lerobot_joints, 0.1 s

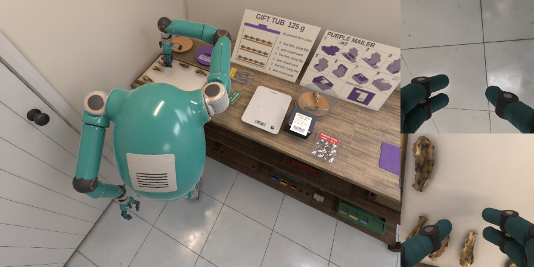R joints 125 38 -75 87 -84 90 84, 523 28 849, 2 4 -100, -99 14 -2, 33, tips 0 -25 145, 12 24 147, -12 24 147. L joints -33 13 -17 79 -164 30 -39, -250 251 340, -30 -11 -95, 77 -61 -17, 39, tips 0 29 146, 12 -28 146, -12 -28 146. Torso joints 324. Base. Camera -454 -212 1678, 51 4 -86, 4 -100 -3
{"right_j1.pos": 124.6, "right_j2.pos": 38.1, "right_j3.pos": -75.0, "right_j4.pos": 86.8, "right_j5.pos": -83.7, "right_j6.pos": 89.7, "right_j7.pos": 84.3, "right_grip.pos": 26, "right_thumb_x.pos": 0.0, "right_thumb_y.pos": -25.4, "right_thumb_z.pos": 145.2, "right_index_x.pos": 11.5, "right_index_y.pos": 24.2, "right_index_z.pos": 147.1, "right_middle_x.pos": -11.5, "right_middle_y.pos": 24.5, "right_middle_z.pos": 146.8, "left_j1.pos": -33.4, "left_j2.pos": 13.5, "left_j3.pos": -16.8, "left_j4.pos": 79.0, "left_j5.pos": -163.7, "left_j6.pos": 30.1, "left_j7.pos": -39.1, "left_grip.pos": 31, "left_thumb_x.pos": 0.0, "left_thumb_y.pos": 28.7, "left_thumb_z.pos": 145.8, "left_index_x.pos": 11.5, "left_index_y.pos": -27.8, "left_index_z.pos": 146.3, "left_middle_x.pos": -11.5, "left_middle_y.pos": -27.8, "left_middle_z.pos": 146.3, "t1.pos": 323.7, "forward.pos": 0.0, "left.pos": 0.0, "turn_left.pos": 0.0}

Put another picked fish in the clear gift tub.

{"right_j1.pos": 126.2, "right_j2.pos": 28.2, "right_j3.pos": -75.5, "right_j4.pos": 73.7, "right_j5.pos": -84.4, "right_j6.pos": 88.9, "right_j7.pos": 87.7, "right_grip.pos": 26, "right_thumb_x.pos": 0.0, "right_thumb_y.pos": -25.4, "right_thumb_z.pos": 145.3, "right_index_x.pos": 11.5, "right_index_y.pos": 24.3, "right_index_z.pos": 147.0, "right_middle_x.pos": -11.5, "right_middle_y.pos": 24.3, "right_middle_z.pos": 147.0, "left_j1.pos": -33.4, "left_j2.pos": 13.4, "left_j3.pos": -16.8, "left_j4.pos": 79.0, "left_j5.pos": -163.7, "left_j6.pos": 30.0, "left_j7.pos": -39.1, "left_grip.pos": 32, "left_thumb_x.pos": 0.0, "left_thumb_y.pos": 28.4, "left_thumb_z.pos": 145.4, "left_index_x.pos": 11.5, "left_index_y.pos": -28.1, "left_index_z.pos": 146.4, "left_middle_x.pos": -11.5, "left_middle_y.pos": -28.1, "left_middle_z.pos": 146.4, "t1.pos": 323.7, "forward.pos": 0.0, "left.pos": -0.1, "turn_left.pos": 0.0}
